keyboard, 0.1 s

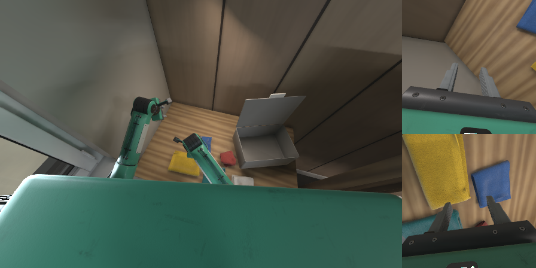R -42 735 339, -2 96 26, 17 -26 95, 66. L -219 597 524, 11 82 57, 19 54 -82, 42. Base. Head 3 58. Camera 1703, 0 85 53, 100 0 0

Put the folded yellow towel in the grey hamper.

R> a12 f11 s10 l1
